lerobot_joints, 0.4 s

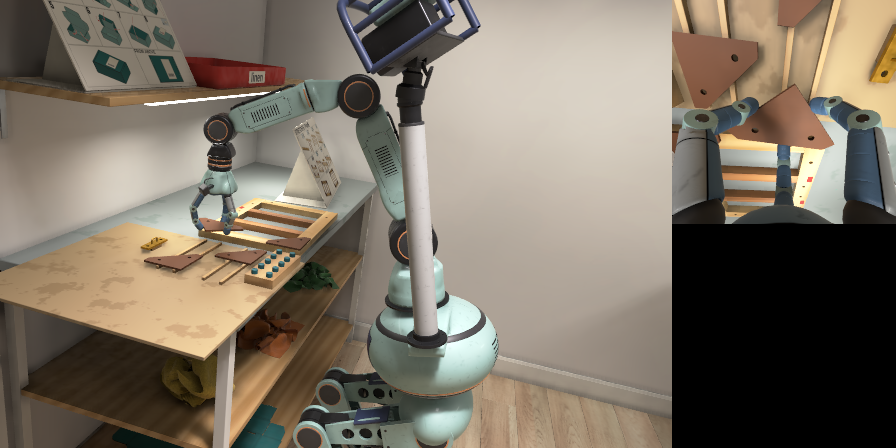R joints -12 10 94 -3 64 38, 472 95 71, 0 1 -100, 91 -42 -1, 67, tips 0 -41 147, 35 20 146, -37 21 147. Torso joints 69. Base. Camera -142 1296 534, 23 -92 -31, -95 -27 12
{"j1.pos": -12.2, "j2.pos": 9.5, "j3.pos": 93.6, "j4.pos": -2.7, "j5.pos": 64.1, "j6.pos": 38.1, "grip.pos": 47, "thumb_x.pos": 0.0, "thumb_y.pos": -40.7, "thumb_z.pos": 146.6, "index_x.pos": 35.3, "index_y.pos": 20.4, "index_z.pos": 146.3, "middle_x.pos": -36.9, "middle_y.pos": 21.0, "middle_z.pos": 146.6, "t1.pos": 68.9, "forward.pos": 0.0, "left.pos": 0.0, "turn_left.pos": 0.0}

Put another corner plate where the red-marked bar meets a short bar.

{"j1.pos": -1.6, "j2.pos": 15.1, "j3.pos": 85.1, "j4.pos": -0.2, "j5.pos": 66.4, "j6.pos": 53.3, "grip.pos": 37, "thumb_x.pos": 0.0, "thumb_y.pos": -36.8, "thumb_z.pos": 146.0, "index_x.pos": 29.5, "index_y.pos": 18.8, "index_z.pos": 145.3, "middle_x.pos": -30.0, "middle_y.pos": 17.4, "middle_z.pos": 145.1, "t1.pos": 68.9, "forward.pos": 0.0, "left.pos": 0.1, "turn_left.pos": 0.0}
